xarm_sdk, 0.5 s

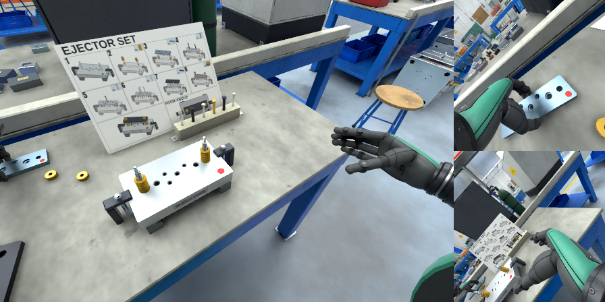R 356 -330 190, 43 88 -19, 88 -45 -13, 96, tips 15 -12 123, 21 106 124, 4 106 125, -13 107 122, -28 104 102. L 629 454 15, 0 0 -100, -94 -34 0, 52, tips 15 -13 125, 24 -80 125, 6 -80 125, -10 -43 56, -22 -42 51. Base. Head -15 39. Camera 145 -22 478, 65 -20 -73, -26 -97 4
right.set_servo_cartesian([355.7, -330.5, 189.9, -145.4, -76.5, 28.9])
right.set_gripper_position(850)
right.move_thumb(14.9, -12.0, 123.1)
right.move_index(21.1, 105.6, 124.2)
right.move_middle(3.9, 106.3, 125.3)
right.move_ring(-12.6, 106.7, 121.6)
right.move_little(-28.2, 104.3, 102.2)
left.set_servo_cartesian([628.6, 453.7, 15.3, -179.8, 0.1, -70.0])
left.set_gripper_position(457)
left.move_thumb(15.0, -13.3, 124.6)
left.move_index(23.7, -79.8, 125.2)
left.move_middle(5.9, -80.0, 125.1)
left.move_ring(-10.2, -43.1, 55.9)
left.move_little(-21.9, -41.8, 50.5)
base.move(0.0, 0.0, 0.0)
head.move(-15.0, 39.1)

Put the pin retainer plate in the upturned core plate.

right.set_servo_cartesian([355.0, -331.0, 189.9, -145.4, -76.5, 28.9])
left.set_servo_cartesian([616.4, 446.9, 15.7, -180.0, 0.0, -70.1])
left.set_gripper_position(334)
left.move_thumb(14.9, -23.2, 123.6)
left.move_index(23.7, -74.8, 125.2)
left.move_middle(5.9, -75.0, 124.1)
left.move_ring(-10.2, -43.6, 55.6)
left.move_little(-21.4, -41.8, 50.4)
base.move(0.0, 0.2, 0.0)
head.move(-14.9, 39.0)
